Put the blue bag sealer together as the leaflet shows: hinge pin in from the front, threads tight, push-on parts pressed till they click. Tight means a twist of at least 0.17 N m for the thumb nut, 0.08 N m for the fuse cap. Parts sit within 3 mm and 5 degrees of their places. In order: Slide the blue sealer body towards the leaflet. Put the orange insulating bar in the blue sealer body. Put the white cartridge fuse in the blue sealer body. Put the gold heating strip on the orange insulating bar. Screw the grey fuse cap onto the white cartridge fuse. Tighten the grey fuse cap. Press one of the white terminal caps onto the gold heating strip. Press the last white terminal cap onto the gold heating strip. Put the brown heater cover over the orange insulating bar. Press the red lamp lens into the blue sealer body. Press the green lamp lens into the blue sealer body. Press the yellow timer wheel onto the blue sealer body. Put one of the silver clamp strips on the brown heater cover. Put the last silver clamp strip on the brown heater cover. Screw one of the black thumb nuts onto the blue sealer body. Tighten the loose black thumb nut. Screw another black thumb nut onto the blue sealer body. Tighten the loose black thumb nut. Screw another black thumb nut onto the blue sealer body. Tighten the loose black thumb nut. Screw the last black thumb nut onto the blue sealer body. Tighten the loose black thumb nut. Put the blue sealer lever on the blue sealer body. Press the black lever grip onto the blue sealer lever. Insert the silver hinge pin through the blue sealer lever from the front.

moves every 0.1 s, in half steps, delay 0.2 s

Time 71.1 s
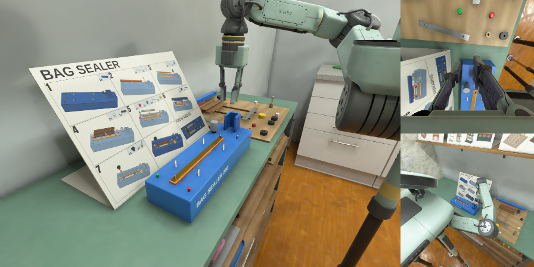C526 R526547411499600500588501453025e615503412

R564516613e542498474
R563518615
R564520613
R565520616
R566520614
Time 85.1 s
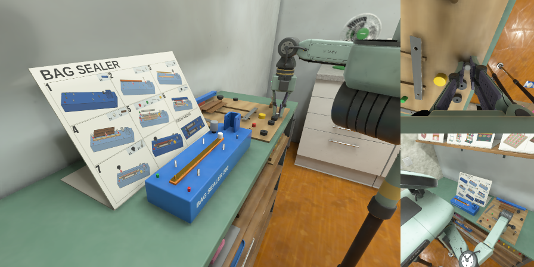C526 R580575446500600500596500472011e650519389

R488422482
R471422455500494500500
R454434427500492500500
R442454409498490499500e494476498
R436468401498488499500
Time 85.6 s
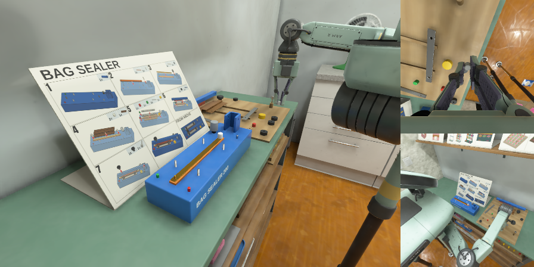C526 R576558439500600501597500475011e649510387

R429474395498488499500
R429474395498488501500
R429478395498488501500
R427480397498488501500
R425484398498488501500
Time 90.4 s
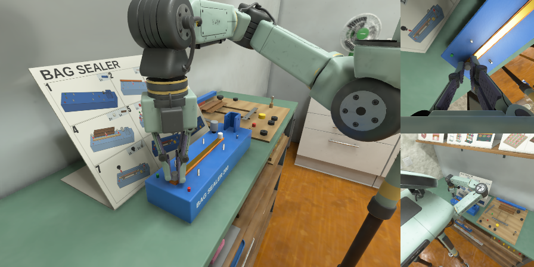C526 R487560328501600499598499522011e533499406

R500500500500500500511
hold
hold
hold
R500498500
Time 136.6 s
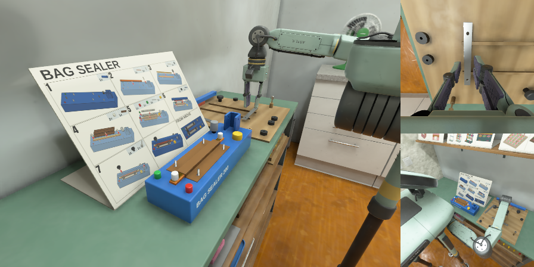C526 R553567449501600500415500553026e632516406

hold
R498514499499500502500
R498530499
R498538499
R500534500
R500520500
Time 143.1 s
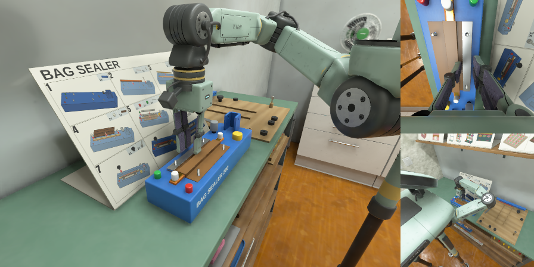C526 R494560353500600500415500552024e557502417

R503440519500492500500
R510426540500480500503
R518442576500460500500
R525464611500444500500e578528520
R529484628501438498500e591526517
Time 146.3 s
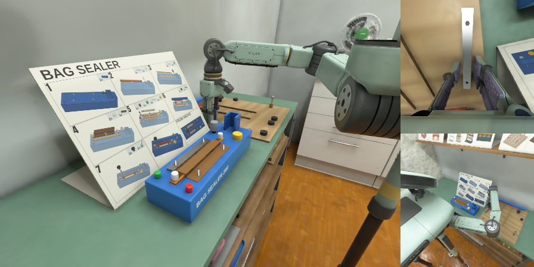C526 R511576431500600501432501427027e601522422

hold
hold
hold
hold
hold
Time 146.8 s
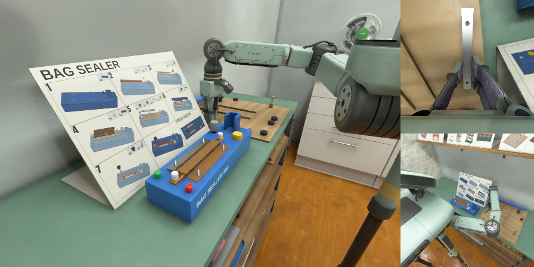C526 R511576431500600501432501427017e601522422

hold
hold
hold
R500484500
R500466500
R500438500
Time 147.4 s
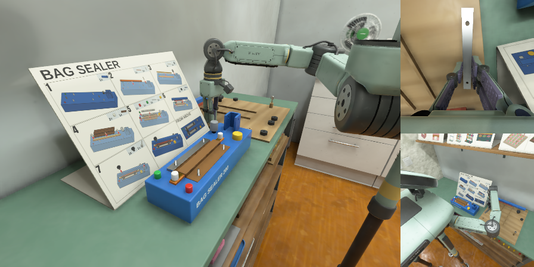C526 R511576431500600501432501427017e601522422

R500416500
R501400496500502500500
R505400489500506500500e501420482
R518414459498520499500e518416472
R531438428498538499500e533434470
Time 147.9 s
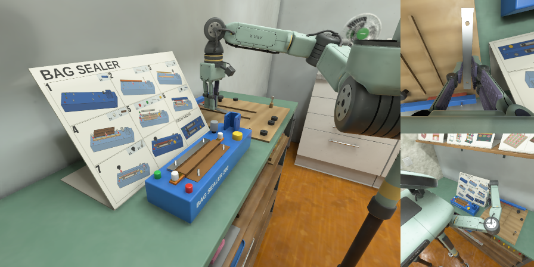C526 R511556431500600501431501428017e600509420

R526470397500550500500e529468479
R511488378498560499500e514472485
R495500370498562499500
R485500367498562499500e476468495
R481502366498562501500e454492510
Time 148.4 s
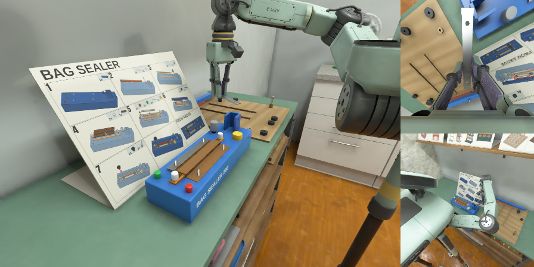C526 R516545407500600501408500461017e605496414

R481502368496562501500e438508520
R480502370496562501500e422506518
R478502369498562501500e409502514
R480502370498560501500e393506512
R482506379498556501500e388506506
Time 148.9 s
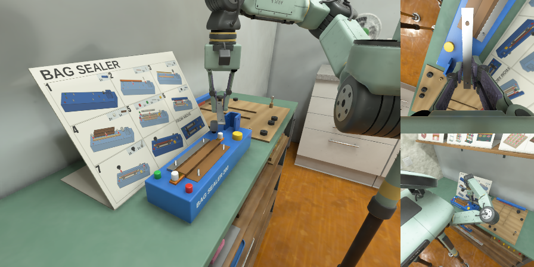C526 R512545373500600501401500516017e587494416

R486528407498542501500e405518505
R490550437498528499500e427532509
R495552472498514499500e454548514
R498542491e477542514
R501524498
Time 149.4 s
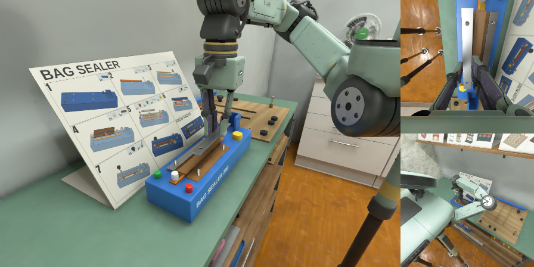C526 R508552349500600500414500552017e565499418

hold
hold
hold
hold
R498506499498500501500
R498514499
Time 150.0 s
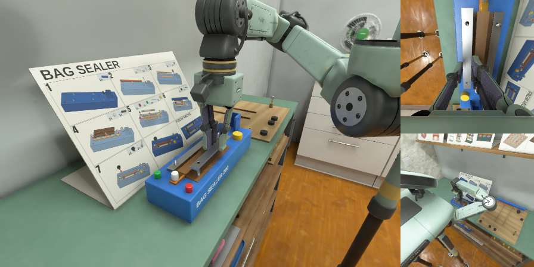C526 R508556349500600500415500552017e564502419

R500518500
R500516500
hold
hold
hold
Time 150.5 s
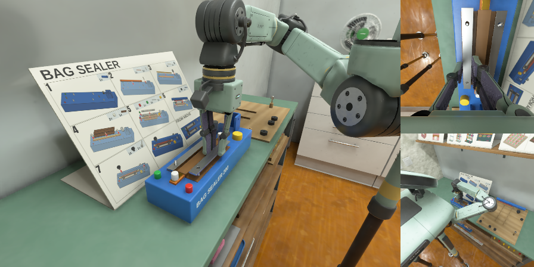C526 R508560349500600499415500553017e564504420

R500502500
R500506500
hold
R500502500500500500510
R500500500500500500507
hold
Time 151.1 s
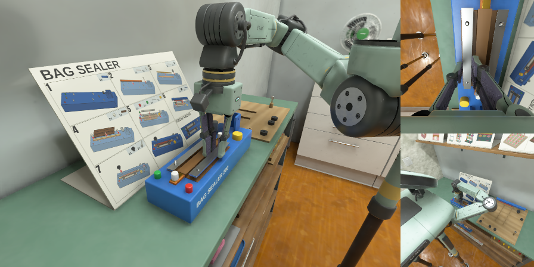C526 R508561349500600499415500552019e564504420

hold
R500498500
R500486500
R501470502
R504446516
R511430534500498500510
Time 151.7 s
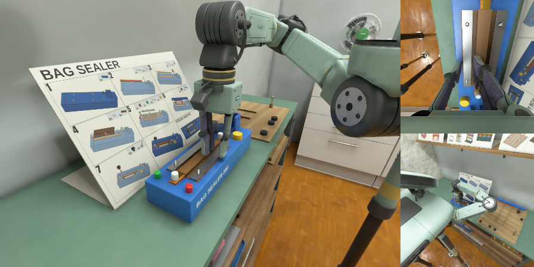C526 R508559349500600499415500552024e565503419

R522446570
R532474600e598530513
R537492620e622522503
R537498620e624500487
R537500620e614498480
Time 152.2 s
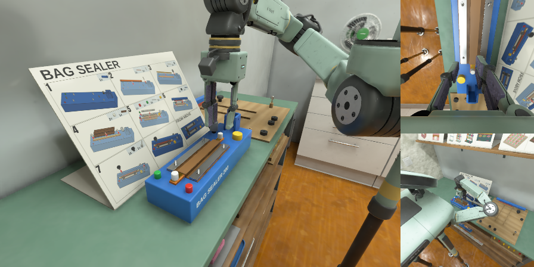C526 R513547365499600499414500552034e586506421

R537502620502498499500e601494474
R538502625e587496472
R538502625e571488470
R536504626e559490473
R534508624502498501500e540502482
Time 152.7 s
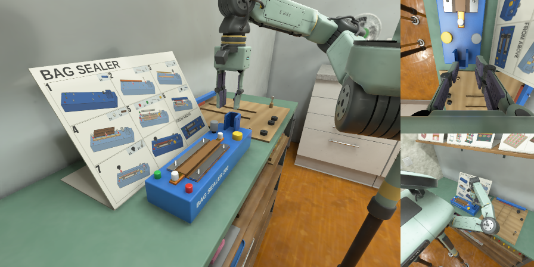C526 R522547397499600499414500551034e611505415

R532510625e527518493
R530512625e513514497
R528514622e506490493
R528516624502498499500e499488498
R529516628e490502506
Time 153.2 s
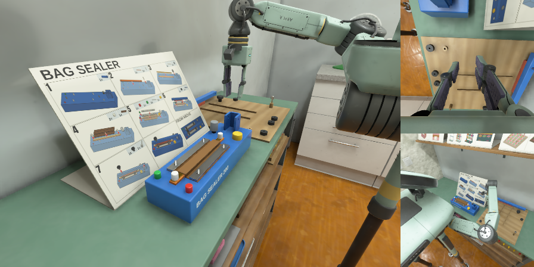C526 R531549429499600498414500550034e618506412

R527518628
R526518623
R526518623
R525518625504498499500
R525518625
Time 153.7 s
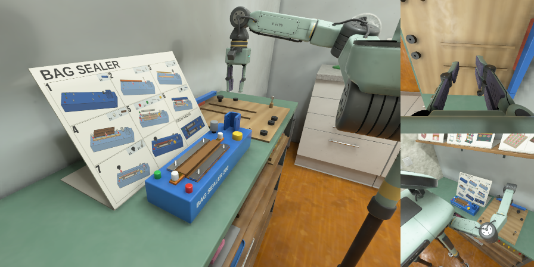C526 R538553462499600498413500550034e612509416

R523518625
R523520619
R519532597
R512546568
R506548537504498499500
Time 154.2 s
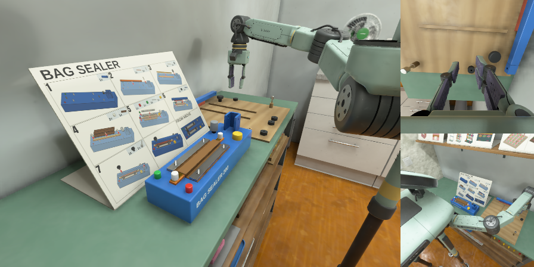C526 R544558494499600498413500549034e594513422

R501538513
R499520502
R498508499
hold
hold
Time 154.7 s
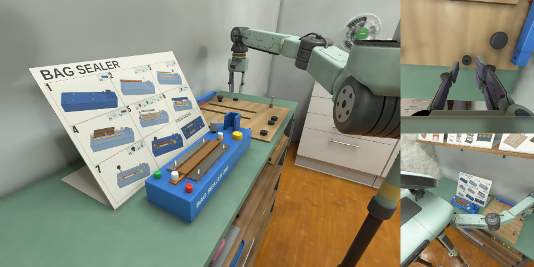C526 R546566500500600500412500548034e591517423

hold
R500506500500494500500
R502514501501488498500
R502524501501486498500
R502532501500486500500
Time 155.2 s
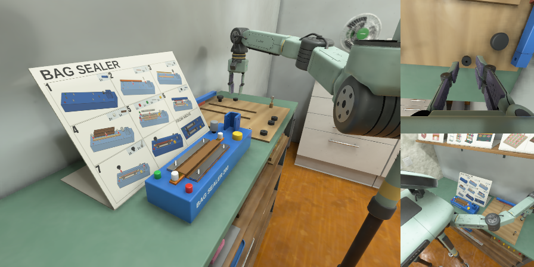C526 R546568500500600500410500544034e592518423

R502532501
R502524501
R500512500
R500504500
hold
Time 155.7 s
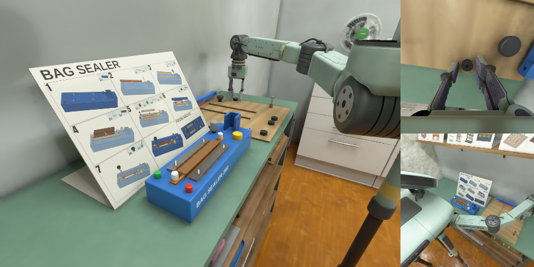C526 R546574500500600500408500539034e593521423

R500500500500500500466
hold
hold
hold
hold
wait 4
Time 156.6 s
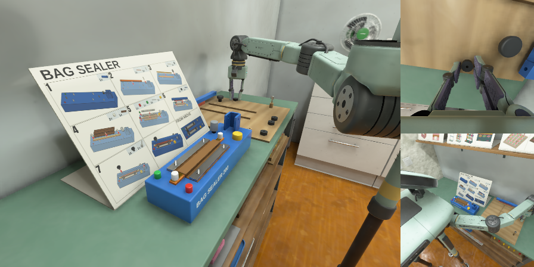C526 R546575500500600500408500539023e593521423

hold
hold
hold
hold
hold
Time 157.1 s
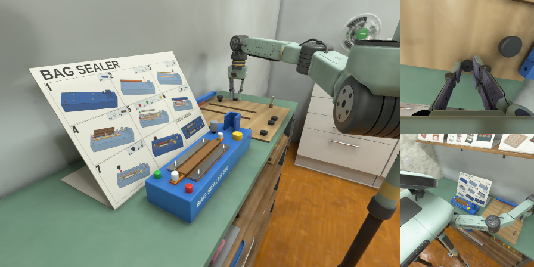C526 R546574500500600500408500539022e593521423

R500484500
R499466498500498500500
R497438489500494500500
R490420475500488500500
R481422443500474500500
R467442410498460499500
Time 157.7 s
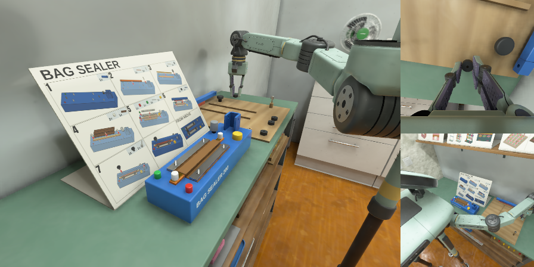C526 R545565499500600500407500536022e594515422

R463464388498450499500
R458476381498446499500
R457484378496444499500
R458484376496442501500
R456482376496442501500
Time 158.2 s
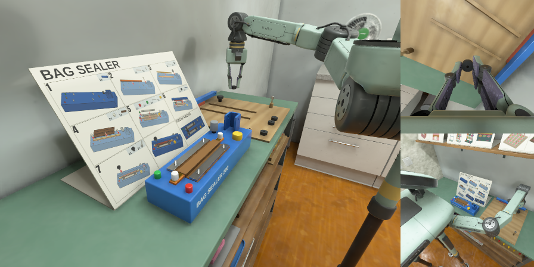C526 R537553473501600502400501497022e607510418

R458480376498442499500e513478489
R456482376498442499500e506464487
R458484376496444501500e496472493
R454486375496444501500
R454486375498442499500
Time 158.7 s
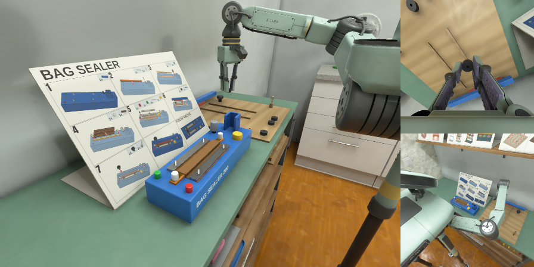C526 R526549441500600502415501448022e611504415

R453490379498444499500
R451492378498444501500
R449494378496444501500
R447496375496442499500e429492516
R447498375498442499500e420488513
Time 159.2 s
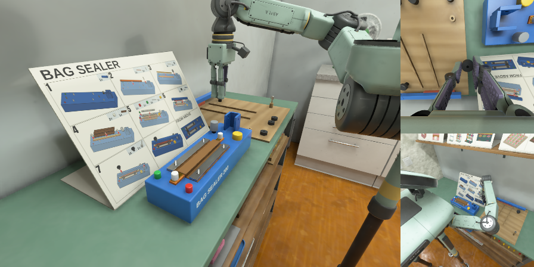C526 R514546409500600501451501413022e600503418

R447500377498442501500e410492510
R446500379498444501500e395504510
R446500379498444501500e386512508
R447500377498444501500e377504495
R447500377498444499500e378496485
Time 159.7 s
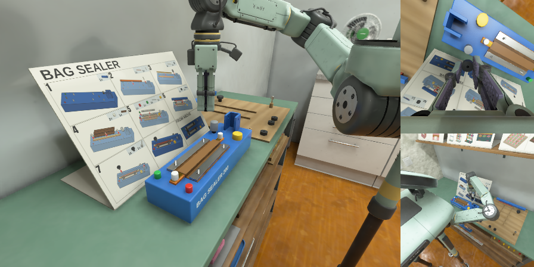C526 R501545377500600501500501400022e575501420

R449500378498444499500e373492471
R449504384498446499500e381496465
R461524410498458501500e409506469
R473542439498470501500
R486548469
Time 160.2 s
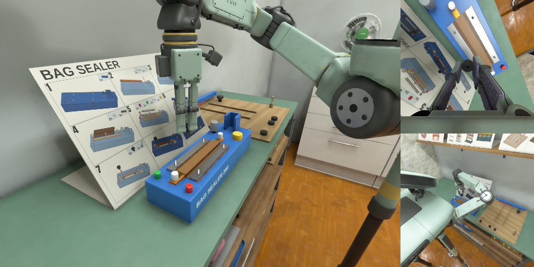C526 R488546346501600500548500412022e544500412

R494538490499496502500
R500522500
hold
hold
hold
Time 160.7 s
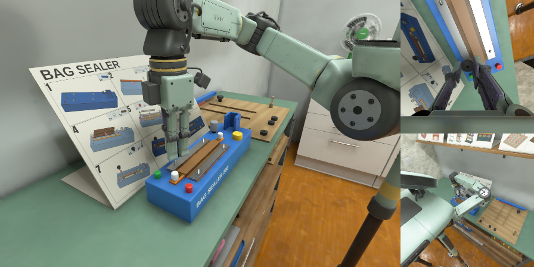C526 R486555340500600500557500417022e540504412

hold
R500508500
R500516500498500499500
R500520500
R500516500
hold
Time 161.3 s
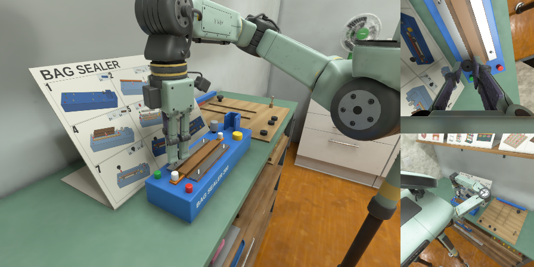C526 R485557340500600499556499417022e540505412

R500502500
R500500500
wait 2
R500506500
R500510500500508500500
R500508500500548500500
R500504500500592500500
